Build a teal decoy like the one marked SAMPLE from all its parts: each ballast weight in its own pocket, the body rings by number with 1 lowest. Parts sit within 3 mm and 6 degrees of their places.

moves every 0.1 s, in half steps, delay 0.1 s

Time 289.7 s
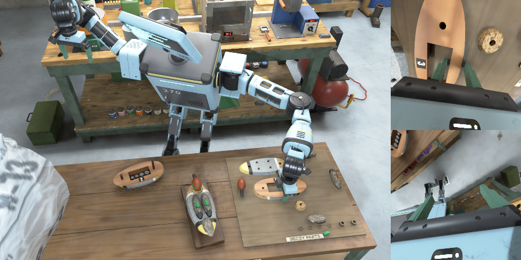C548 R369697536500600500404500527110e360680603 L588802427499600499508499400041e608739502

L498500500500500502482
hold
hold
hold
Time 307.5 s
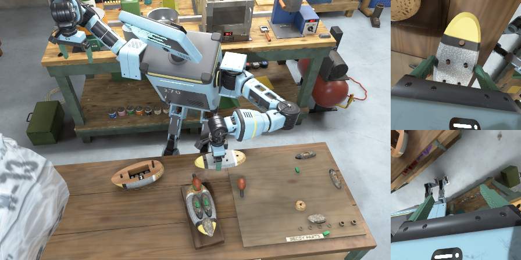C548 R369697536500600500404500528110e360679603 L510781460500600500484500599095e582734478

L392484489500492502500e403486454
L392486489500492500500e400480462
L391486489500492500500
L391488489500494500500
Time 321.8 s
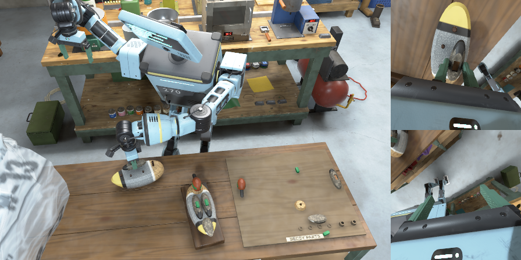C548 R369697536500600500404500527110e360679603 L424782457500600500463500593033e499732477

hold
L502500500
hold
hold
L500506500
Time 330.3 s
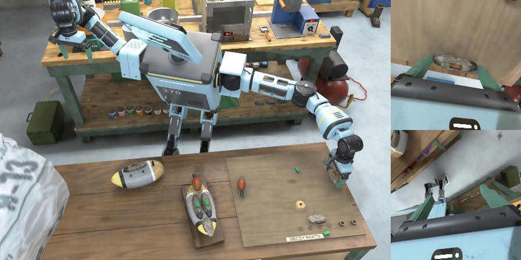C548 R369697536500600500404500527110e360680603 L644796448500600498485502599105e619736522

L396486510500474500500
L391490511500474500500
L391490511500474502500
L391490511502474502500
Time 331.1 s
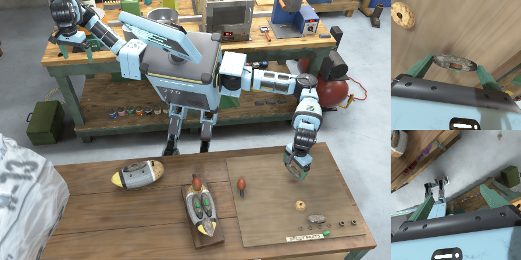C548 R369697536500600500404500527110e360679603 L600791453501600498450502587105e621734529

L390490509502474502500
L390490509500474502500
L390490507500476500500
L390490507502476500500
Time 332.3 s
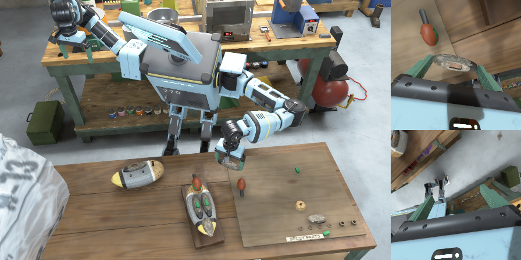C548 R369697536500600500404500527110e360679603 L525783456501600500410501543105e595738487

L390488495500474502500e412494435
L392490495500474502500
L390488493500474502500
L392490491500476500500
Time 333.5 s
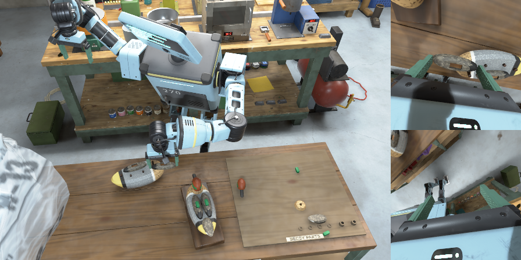C548 R369697536500600500404500527110e360680603 L455776451500600501401500487105e533734467

L392496489498474502500e387490529
L403508488498474502500e392496535
L419520491498478502500
L450534493498486500500
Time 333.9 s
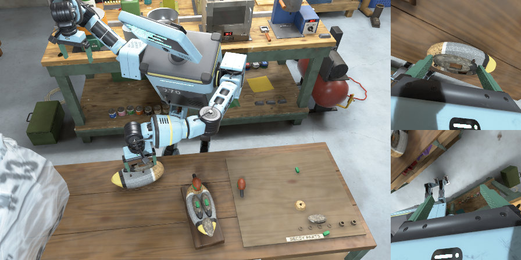C548 R369697536500600500404500527110e360679603 L431777449500600500406500466105e504732475

L478534495500492500500
L497520495
L500508498
L500502498498500502500
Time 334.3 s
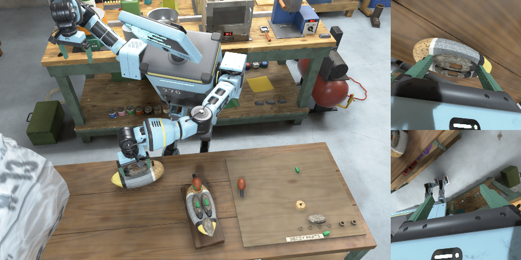C548 R369697536500600500404500527110e360679603 L428782448500600500407500463105e500734477

hold
hold
hold
L500508500
L500514502
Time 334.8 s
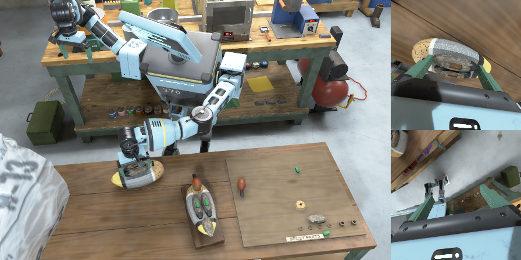C548 R369697536500600500404500527110e360679603 L428782448499600499407499463105e500735477

L500514500502500500500
L500510500
L500512502
L500512500
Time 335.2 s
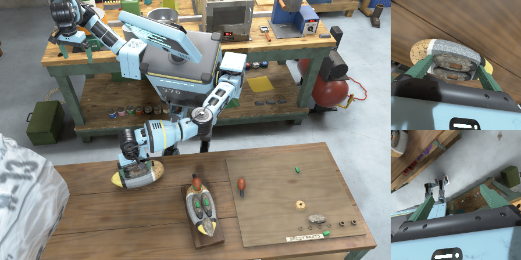C548 R369697536500600500404500527110e360679603 L428785448499600500407499463105e500736477

L500508500
hold
hold
L500502500500500500500
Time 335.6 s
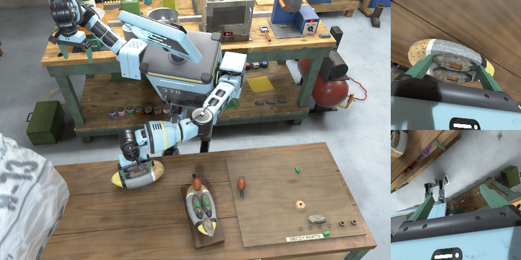C548 R369697536500600500404500527110e360679603 L428786448499600500407499463105e501737476

L500502500500500500505
hold
hold
hold
L498496500
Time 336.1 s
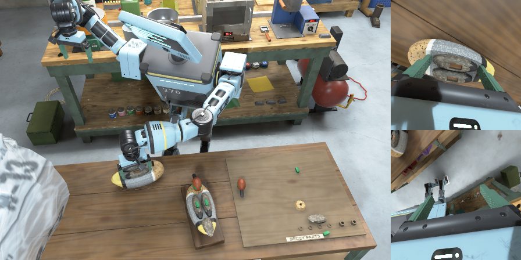C548 R369697536500600500404500527110e360679603 L428787448499600500407499463110e501737476

L498482500
L500464500
L506438499
L520424501500502500488e519456491
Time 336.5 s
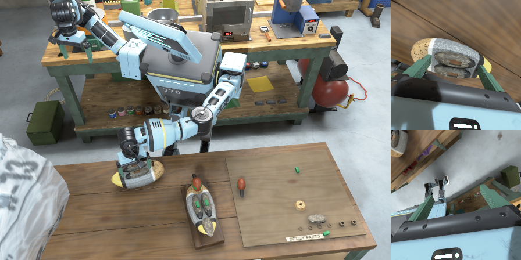C548 R369697536500600500404500527110e360679603 L428781448499600500407499463110e500735477

L556440504500504500500
L592472505500504500484
L608494505500504500500
L612510508502504500489
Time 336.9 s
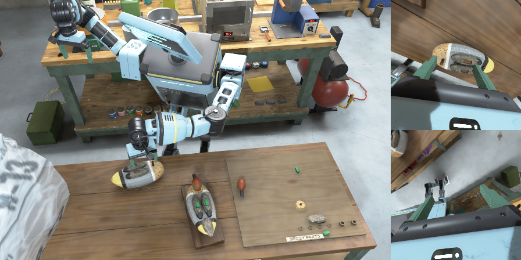C548 R369697536500600500404501527110e360680603 L445771449499600499406498466086e520730469

L612516508502504498500e616512482
L612516508500504498489
L612514508500504500500
L612518508502504498489
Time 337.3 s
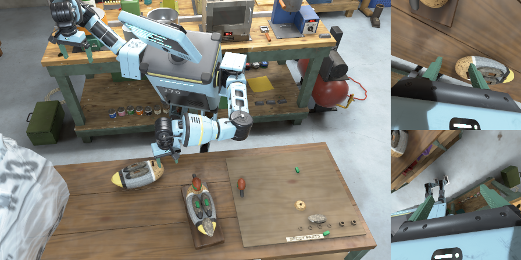C548 R369697536501600500404501527110e360679603 L469774451498600499405498469063e545733467

L612516508502504498500
L610516507502504498488e606508523
L612516508500504498500
L612514508500504500489
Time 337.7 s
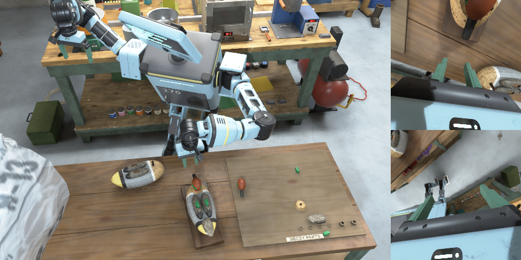C548 R369697536501600500404501527110e360679603 L494777452499600499404499472040e569735472

L610514507502504500500
L608514507502504498495
L610514509500504498500
L610514507500504500500
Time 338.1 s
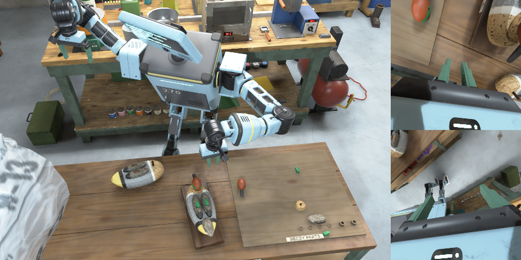C548 R369697536501600500404501527110e360679603 L515780454499600499403499475024e585737479

L610514507500506500500
L610514507
L608514507500504498500
L608512507500504498500
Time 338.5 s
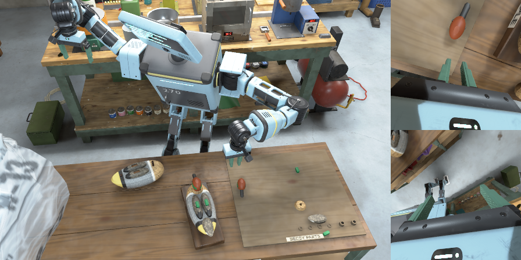C548 R369697536501600500404501527110e360679603 L543783455499600499402499478024e606738500

L608512509502504498500
L612514508500504500500
L610514507500504500500
L610514507500504500500
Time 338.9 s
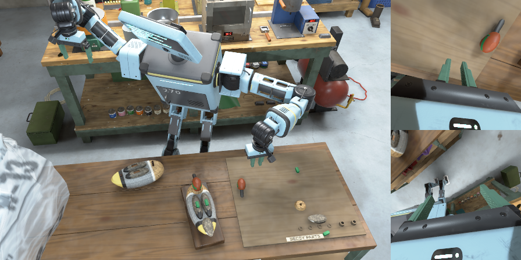C548 R369697536501600500404501527110e360679603 L567786457499600499402499482024e617736517

L608514507500504500500
L610514507500504498500e522492562
L608514509500504498500e517498553
L606514509500504500500e512498546
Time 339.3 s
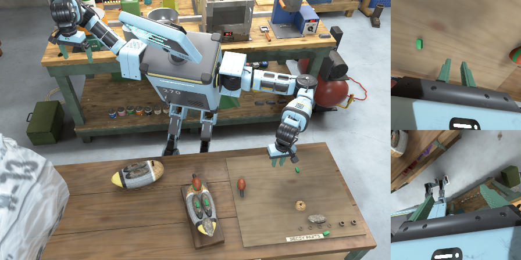C548 R369697536501600500404501528110e360680603 L588789458499600499401499484024e620734528

L602518506500504500500e507496535
L590526507500504498500
L562528505
L532524502498502500500
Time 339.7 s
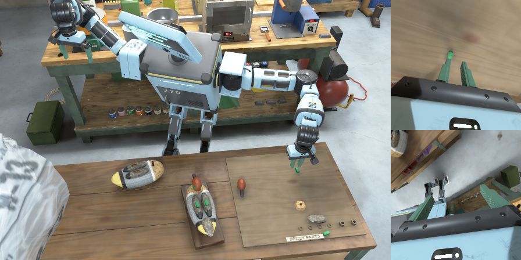C548 R369697536500600500404500527110e360680603 L610795460499600499401499487024e622734536

L512516502
L504508501
hold
hold
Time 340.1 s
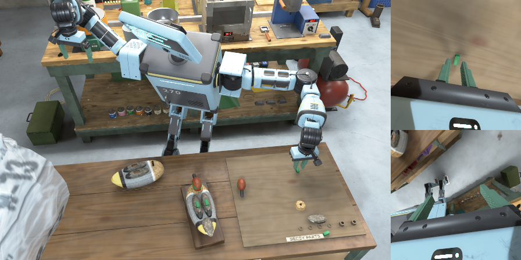C548 R369697536500600500404500527110e360680603 L612797460499600499401499488024e622733537

hold
L498508498
L498516498
L498520500
L500518500
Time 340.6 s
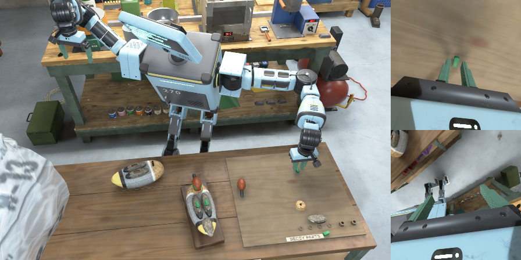C548 R369697536500600500404500527110e360680603 L611799459499600499401499488024e622734536

L500512500500502498500
hold
L500502500500500500500
L500500500500500502483
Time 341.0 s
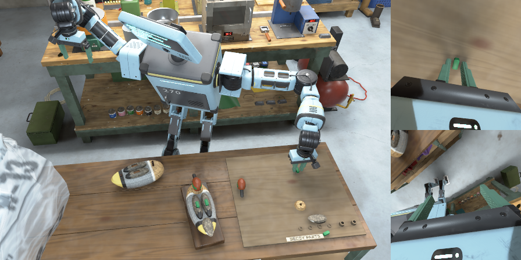C548 R369697536500600500404500527110e360680603 L611801459500600499401500489024e622734536

hold
hold
L500500500
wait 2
L498484500
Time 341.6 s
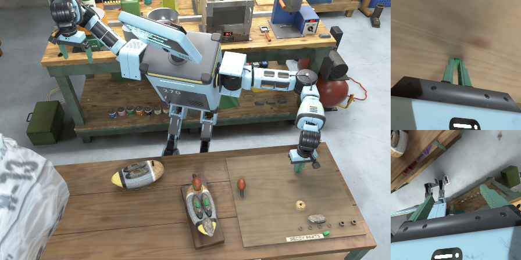C548 R369697536500600500404500527110e360680603 L611802459499600499401499489011e622734536

L492468499500502500500
L460466498500510500500
L425472500500516498500
L403478499500520498500
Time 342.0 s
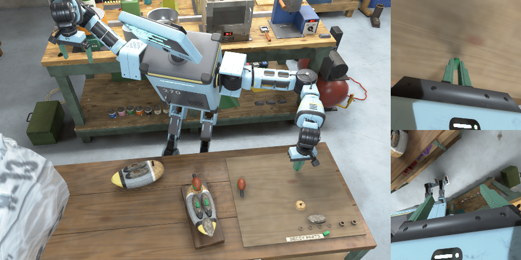C548 R369697536500600500404500527110e360680603 L605796459499600498400499494011e622733535

L395484497502522500500
L393486497502522502500
L391486497500520502500
L391486497500520500500
